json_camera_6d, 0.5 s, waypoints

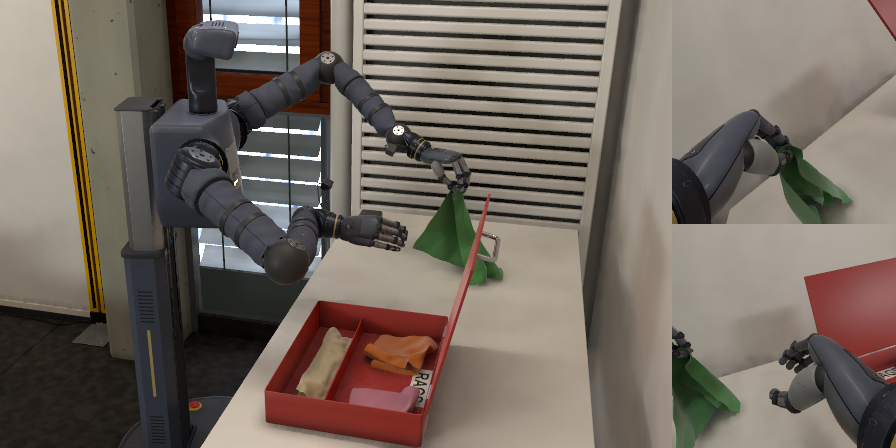R 146 26 1926, 79 30 54, 59 -11 -80, 40, tips 15 19 124, 21 74 125, 4 74 125, -13 75 122, -28 77 109. L 322 -91 2065, 42 91 2, -74 33 59, 0, tips 15 -43 123, 20 -54 126, 4 -53 125, -12 -47 122, -27 -50 109. Base. Camera 1747, 0 -93 -38
{"right": {"position": [0.146, 0.026, 1.926], "rotation": [0.182, -0.949, 0.259, 0.588, -0.106, -0.802], "gripper": 0.040, "thumb": [0.015, 0.019, 0.124], "index": [0.021, 0.074, 0.125], "middle": [0.004, 0.074, 0.125], "ring": [-0.013, 0.075, 0.122], "little": [-0.028, 0.077, 0.109]}, "left": {"position": [0.322, -0.091, 2.065], "rotation": [-0.526, 0.260, -0.810, -0.738, 0.333, 0.587], "gripper": 0.000, "thumb": [0.015, -0.043, 0.123], "index": [0.020, -0.054, 0.126], "middle": [0.004, -0.053, 0.125], "ring": [-0.012, -0.047, 0.122], "little": [-0.027, -0.050, 0.109]}, "base": [0.000, 0.000, 0.000]}

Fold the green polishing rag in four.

{"right": {"position": [0.136, 0.020, 1.937], "rotation": [0.179, -0.978, 0.108, 0.507, -0.003, -0.862], "gripper": 0.040, "thumb": [0.015, 0.019, 0.124], "index": [0.021, 0.074, 0.125], "middle": [0.004, 0.074, 0.125], "ring": [-0.013, 0.075, 0.122], "little": [-0.028, 0.077, 0.109]}, "left": {"position": [0.305, -0.148, 2.029], "rotation": [-0.412, 0.270, -0.870, -0.781, 0.386, 0.490], "gripper": 0.000, "thumb": [0.017, -0.057, 0.117], "index": [0.020, -0.041, 0.121], "middle": [0.004, -0.049, 0.123], "ring": [-0.012, -0.047, 0.122], "little": [-0.027, -0.049, 0.109]}, "base": [0.000, 0.000, 0.000]}
